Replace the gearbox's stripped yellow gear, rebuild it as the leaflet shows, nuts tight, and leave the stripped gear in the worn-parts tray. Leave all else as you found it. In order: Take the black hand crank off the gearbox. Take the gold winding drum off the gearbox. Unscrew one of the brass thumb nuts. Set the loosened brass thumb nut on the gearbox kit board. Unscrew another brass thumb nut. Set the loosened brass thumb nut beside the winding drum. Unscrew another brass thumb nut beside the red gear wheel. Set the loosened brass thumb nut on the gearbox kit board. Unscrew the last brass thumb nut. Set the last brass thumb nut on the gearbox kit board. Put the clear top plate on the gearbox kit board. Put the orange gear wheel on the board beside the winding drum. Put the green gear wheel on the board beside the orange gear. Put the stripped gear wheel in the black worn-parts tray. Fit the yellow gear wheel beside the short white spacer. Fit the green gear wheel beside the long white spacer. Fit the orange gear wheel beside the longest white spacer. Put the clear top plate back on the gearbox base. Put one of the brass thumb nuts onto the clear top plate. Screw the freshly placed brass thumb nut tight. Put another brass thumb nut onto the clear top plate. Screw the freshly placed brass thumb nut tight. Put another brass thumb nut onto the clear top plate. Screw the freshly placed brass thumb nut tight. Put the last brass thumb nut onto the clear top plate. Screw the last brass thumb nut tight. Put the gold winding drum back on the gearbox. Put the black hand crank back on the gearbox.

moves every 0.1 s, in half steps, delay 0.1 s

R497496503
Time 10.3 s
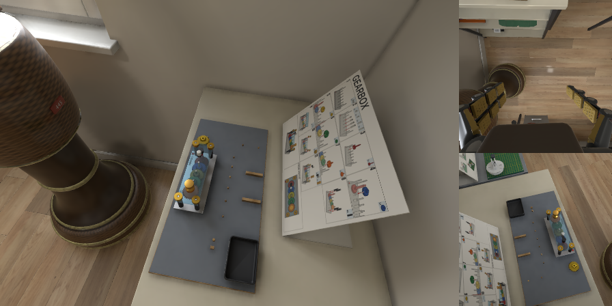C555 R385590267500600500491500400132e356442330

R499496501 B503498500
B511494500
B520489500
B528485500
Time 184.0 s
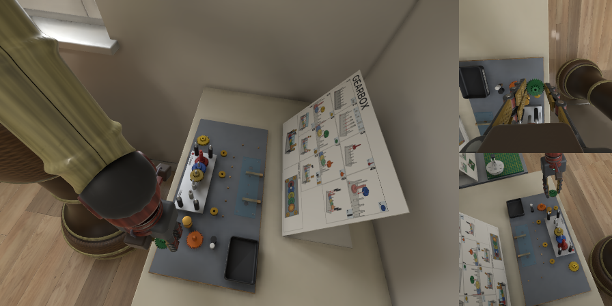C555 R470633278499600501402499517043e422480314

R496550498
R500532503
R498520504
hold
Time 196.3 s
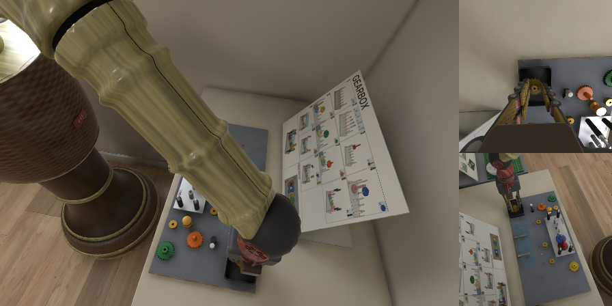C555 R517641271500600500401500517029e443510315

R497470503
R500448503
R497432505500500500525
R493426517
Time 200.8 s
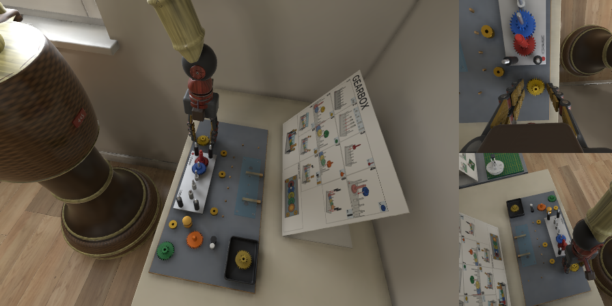C555 R488644365500600500401500517054e439481367

hold
R496496498
hold
hold
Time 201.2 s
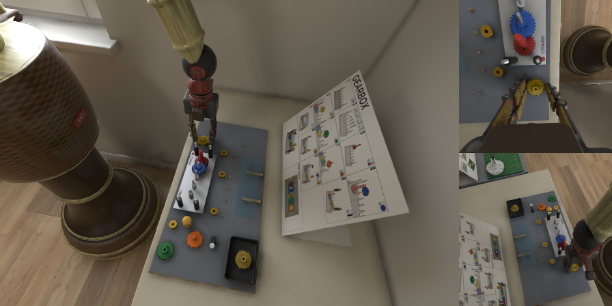C555 R487644365500600500401500517043e439481367

hold
hold
R499498499500500500492
hold
hold
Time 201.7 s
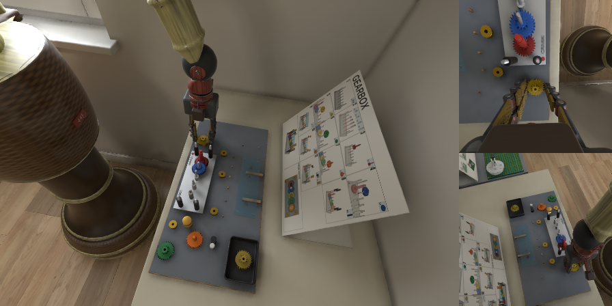C555 R487644365500600500401500517042e439481367

hold
hold
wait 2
R499488499
R499476499
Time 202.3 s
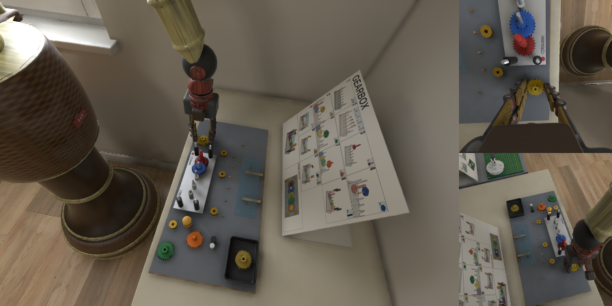C555 R487644365500600500401500517042e439481367

R497456500
R497440497
R498432491
R497432484
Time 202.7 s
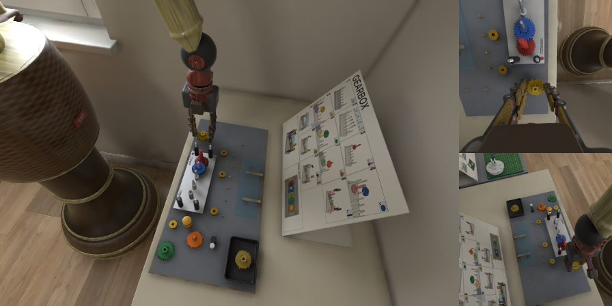C555 R487634365500600500401500517042e433472366

R498434467
R496440447
R494456425
R491474409
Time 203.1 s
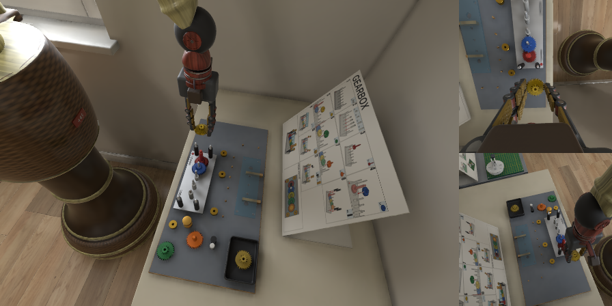C555 R487621357500600500401500517042e427464360

R491490400
R491500398
R491510412
R494516430
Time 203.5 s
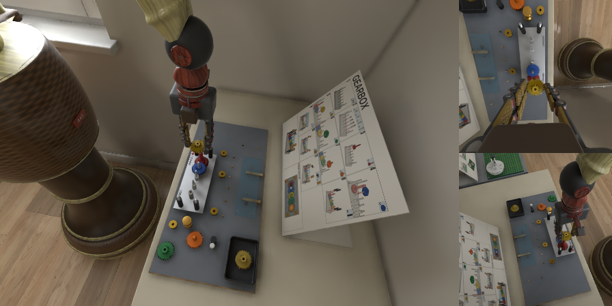C555 R485620335500600501401499517042e426465349

R495524456
R496526474
R498518489
R499510499
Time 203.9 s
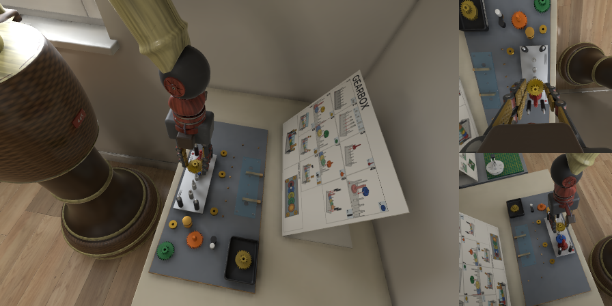C555 R485625326499600500401499517042e429469344

hold
hold
hold
hold
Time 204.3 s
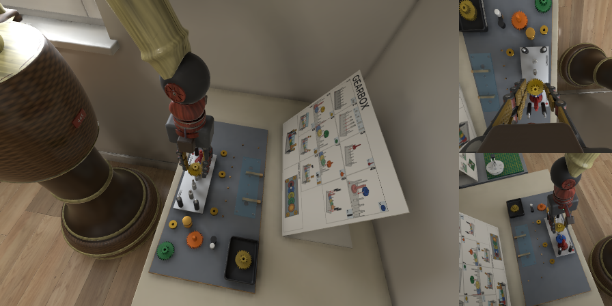C555 R485626326500600500401500517042e429470344

hold
hold
R499498501
R497498503
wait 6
R497498500500504500500
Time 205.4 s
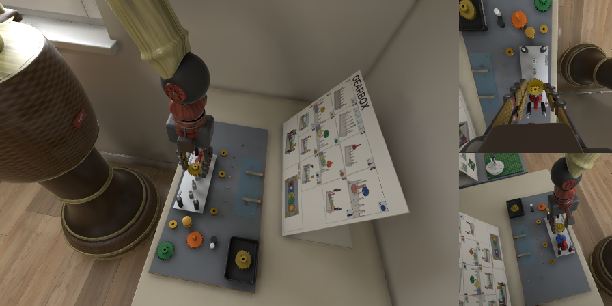C555 R485626326500600500401500517042e429470344

R499502499500508500500
R499506499500508500500
R497508500
R497508500
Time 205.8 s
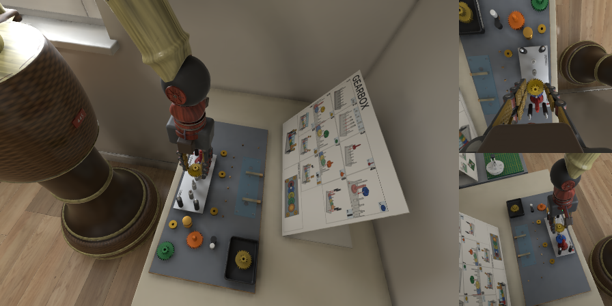C555 R485628326499600500402499521042e430471344

R499508501
R499496501
hold
hold
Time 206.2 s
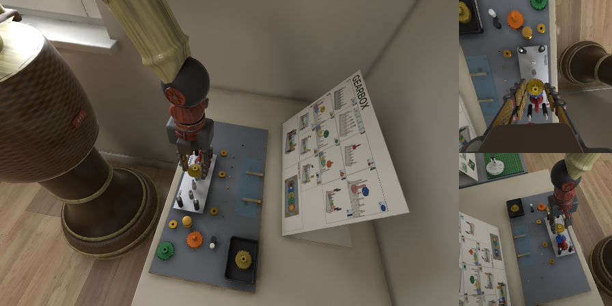C555 R485628326500600500402500521042e430471344

hold
hold
hold
R497492500
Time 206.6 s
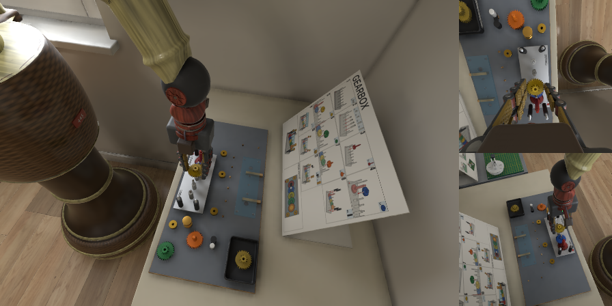C555 R485628326500600500402500521042e430471344

R497488500
hold
hold
hold
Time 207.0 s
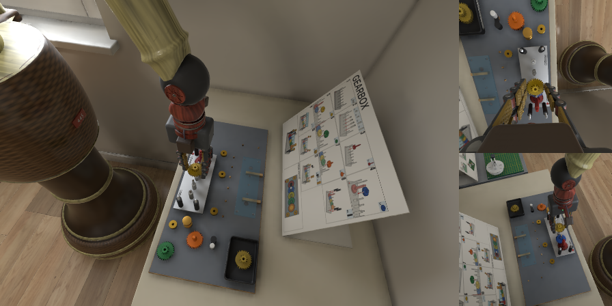C555 R485627326500600500402500521042e429470344

R500496500
hold
hold
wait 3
R499500501
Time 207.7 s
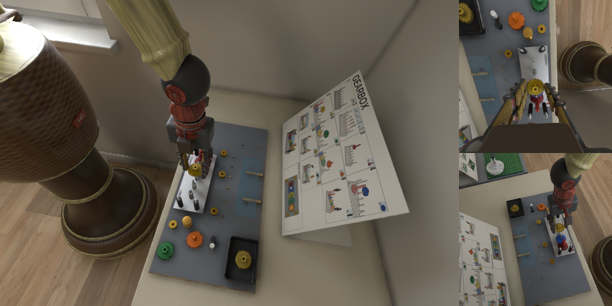C555 R485627326499600500402499521042e429470344

R497504503
R496508501
R497508500
R497508500
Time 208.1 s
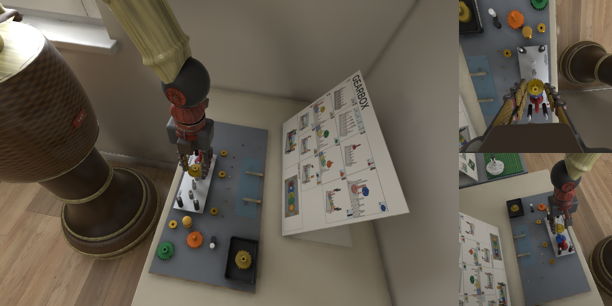C555 R485629326499600500402499521042e430472344

R497494500
hold
hold
hold
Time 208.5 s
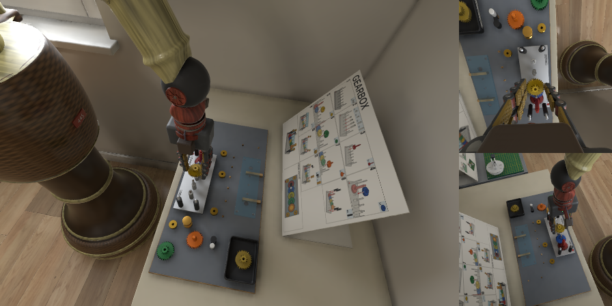C555 R485628326500600500402500521042e430471344

hold
hold
R497500500
R497502500
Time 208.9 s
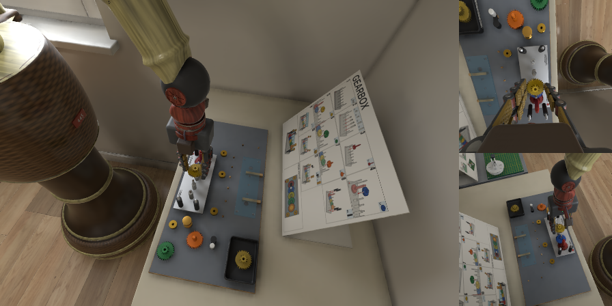C555 R485628326500600500402500521042e430471344

R497504500
hold
hold
R497500500
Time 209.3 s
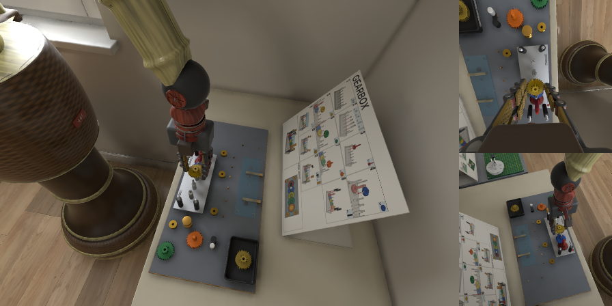C555 R485629326500600500402499521042e430472344

R497502500
R497502500
R497502500
R497504500
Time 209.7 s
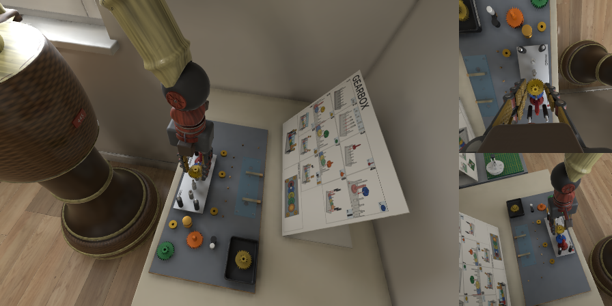C555 R485630326500600500402500521042e431473344

R497504500
R499504499
R497502500
R497502500
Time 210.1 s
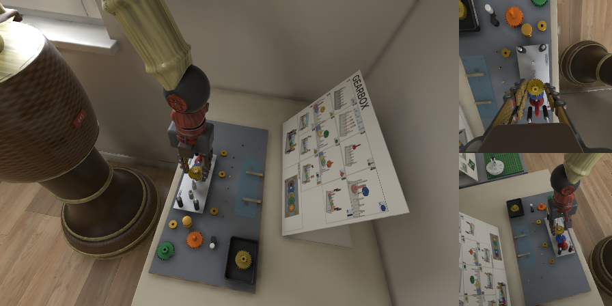C555 R485632326499600500402499521042e431474343

R497504500
R497504500
R497504500
R497502500
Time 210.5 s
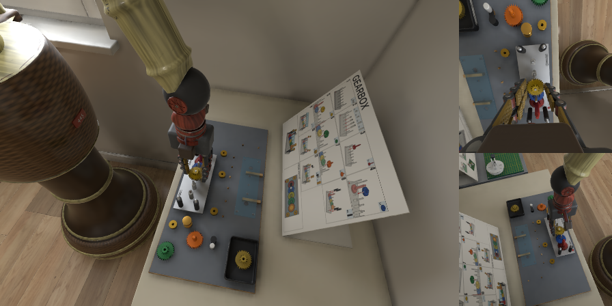C555 R485633326499600500402499521042e432475343

R497502500
R499502499
R497504500
R497504500
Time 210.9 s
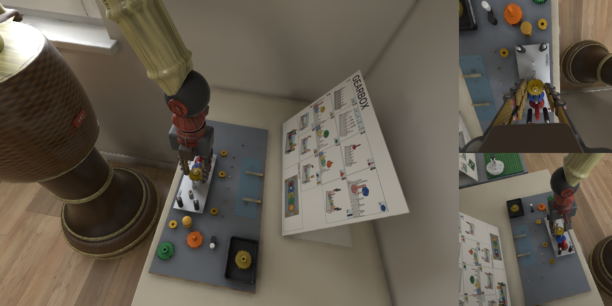C555 R485634326500600500402499521042e432476343

R497504500
R497502500
R497502500
R497502500
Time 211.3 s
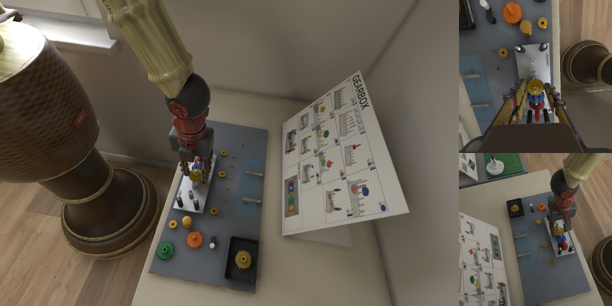C555 R485636326500600500402500521042e433477343

R497502500
R497504500
R497504500
hold
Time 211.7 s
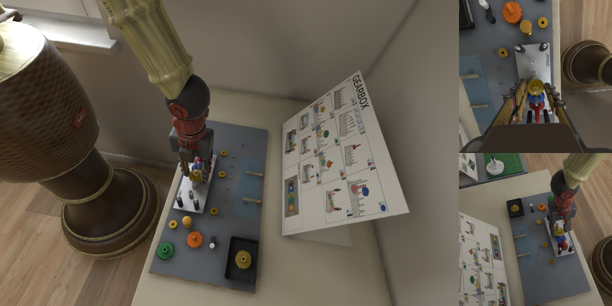C555 R485636326500600500402500521042e433477343

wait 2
R497504497
R496504498
R496502501
hold
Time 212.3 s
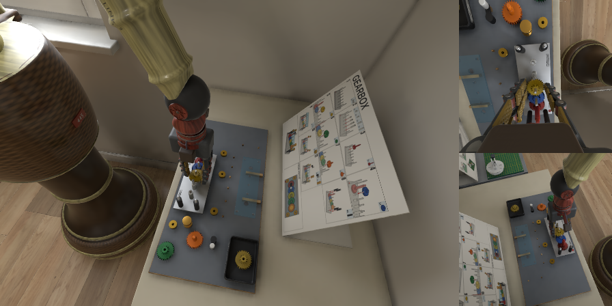C555 R485636326500600500402500521042e433477343

R499504501
hold
R499502501
R499502499
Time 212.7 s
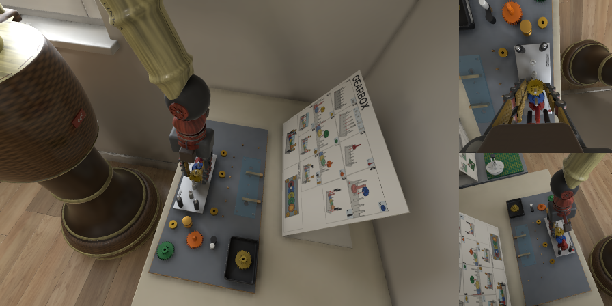C555 R485636326499600500402499521042e433477343

hold
hold
R499502496
R496502496
hold
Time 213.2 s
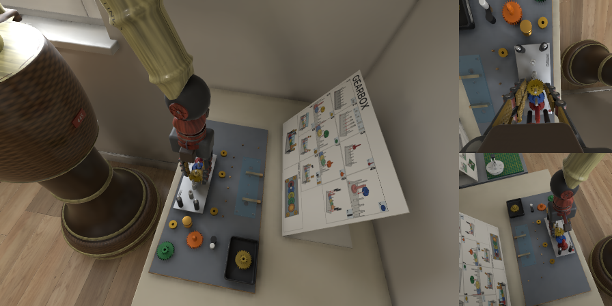C555 R485636326499600500402499521042e433477343

R495504497
R495502497
R492502497
R492502500
R492504500
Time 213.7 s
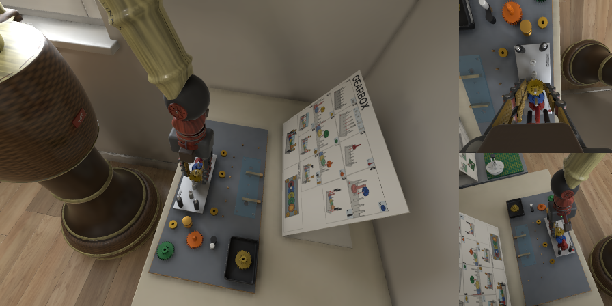C555 R485636326500600500402500521042e433477343

R490504501
R491504502500500500500
R493504504
hold
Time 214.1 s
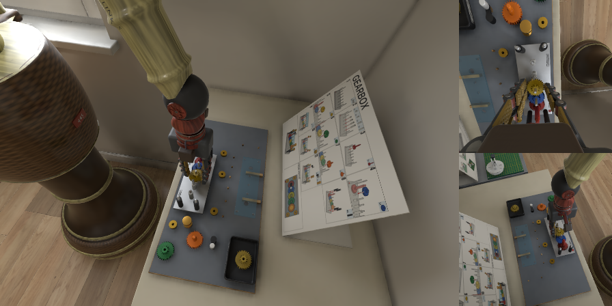C555 R485636326501600500402501521042e433477343

R494504505
R497504505
hold
R498506504
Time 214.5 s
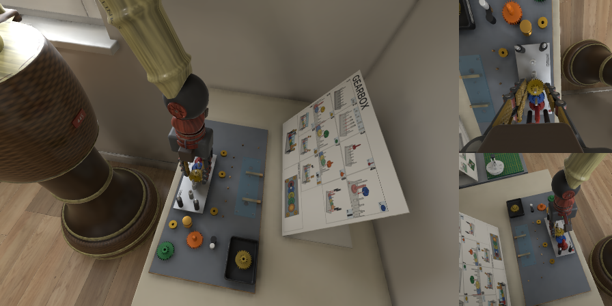C555 R485636327500600500402500521042e433477343

R501504504
hold
R501504501
R503504500
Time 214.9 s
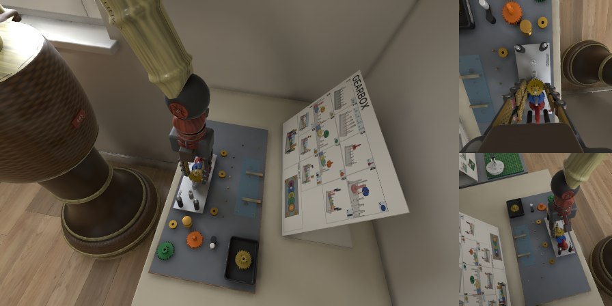C555 R485636327500600500402500521042e433477343

R504502499
hold
R503502497
R503502495
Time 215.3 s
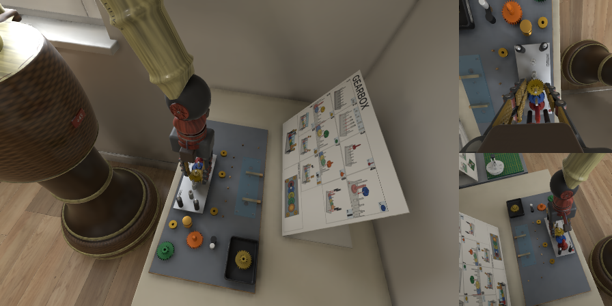C555 R485636326499600500402499521042e434478343

R502500493
hold
R500500492
R498502491
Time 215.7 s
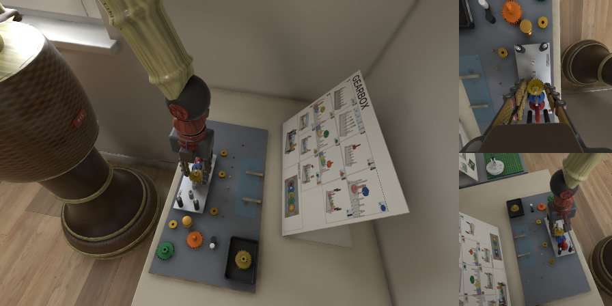C555 R485636326499600501402499521042e433478342

R496500490
R496500493
R496502496
R496502498
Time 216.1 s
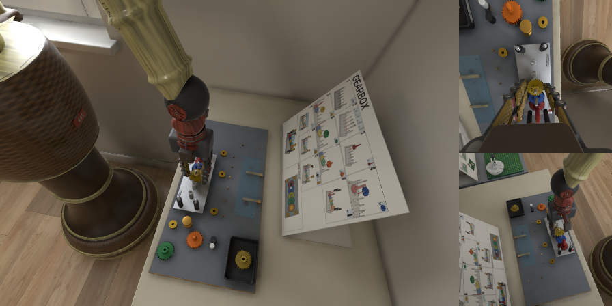C555 R485636326500600501402500521042e433477342

R497502503
R498502504
R497502505
hold
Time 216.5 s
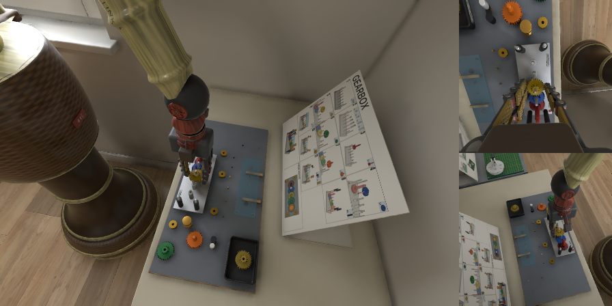C555 R485636327500600500402500521042e433477343

hold
R497504503
R496504504
R495504507
R494504508
hold
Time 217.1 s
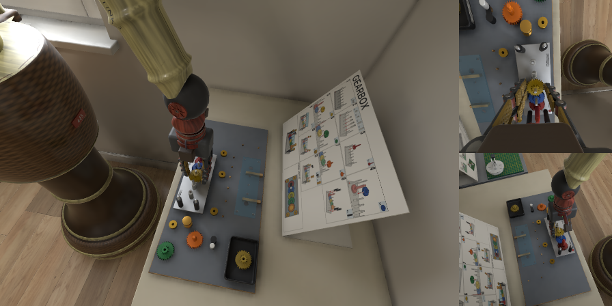C555 R485636327500600500402500521042e433477343

R494504511
R494504514
R497496503500500500500
hold
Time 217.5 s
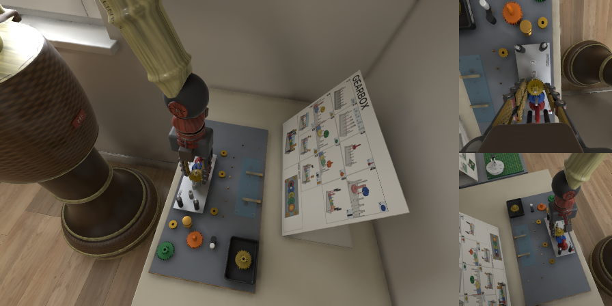C555 R485636327500600499402501521042e433477344

hold
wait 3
R498498504
hold
R498500504503500500500
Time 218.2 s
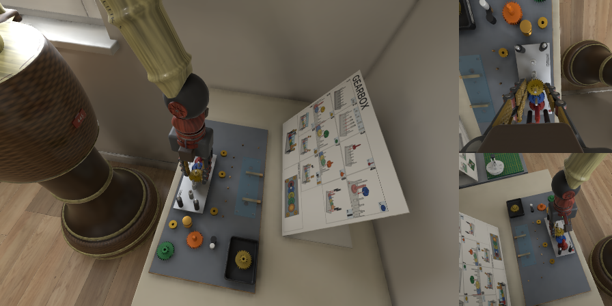C555 R485636327500600499402500521042e433477343

hold
hold
R498496504
R498492504
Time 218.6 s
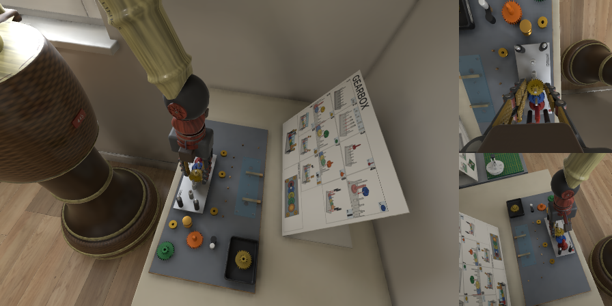C555 R485636327500600500402500521042e433477343

hold
hold
hold
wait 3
R499494501500498500500
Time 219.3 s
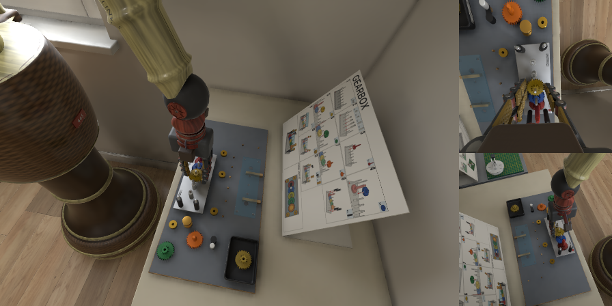C555 R485636327500600500402500521042e433477343

R499498501
R499500501
R499502501
hold
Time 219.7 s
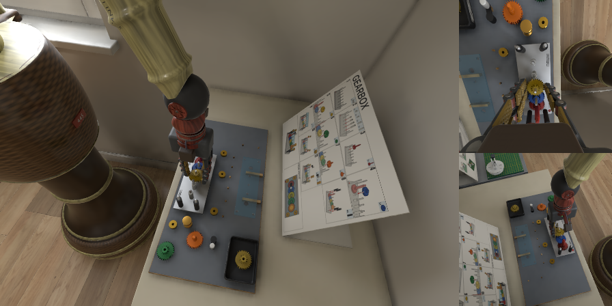C555 R485636327500600500402500521042e433477343

R499500501
hold
hold
R499496501
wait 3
R499498501500500500514
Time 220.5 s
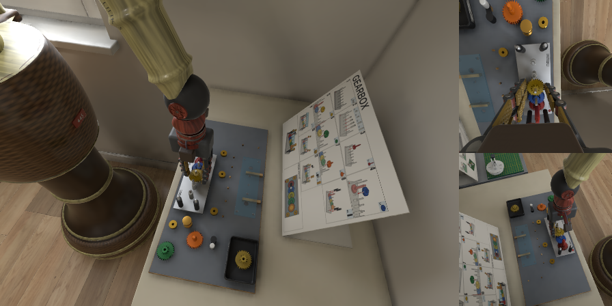C555 R485636327500600500402500521042e433477343

R499498501500500500512
hold
hold
hold
hold
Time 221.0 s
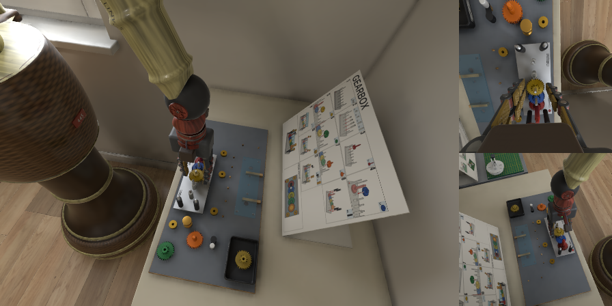C555 R485636327500600500402500521057e433477343

hold
R497496500
hold
hold
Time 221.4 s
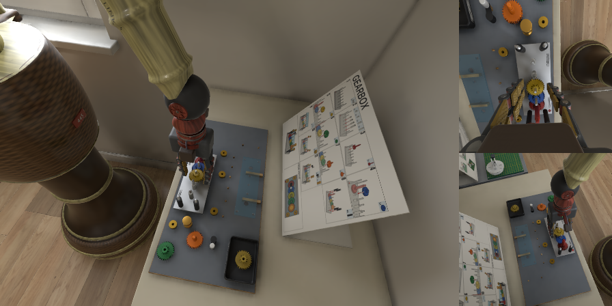C555 R485636327500600500402500521054e433477343

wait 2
R497488500
R497474500
R499454499
R497438497
